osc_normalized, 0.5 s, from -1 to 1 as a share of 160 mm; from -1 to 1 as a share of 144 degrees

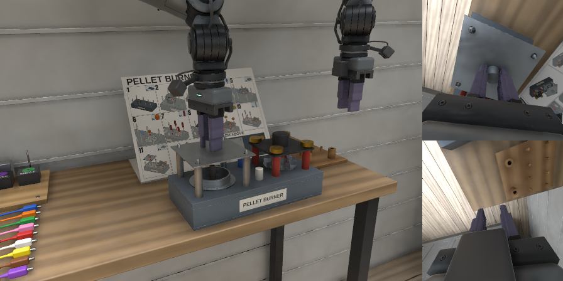R 258 -342 187, 0 0 -100, 99 -12 0, 30. L 246 53 149, 0 0 -100, 97 22 0, 23. Base. Camera -367 312 373, 88 -37 -31, -40 -92 -3

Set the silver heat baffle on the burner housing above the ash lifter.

[0.000, 0.000, 0.000, 0.000, 0.000, 0.000, 0.36, 0.000, -0.001, -0.006, 0.000, 0.000, 0.000, 0.16, 0.000, 0.000, 0.000]
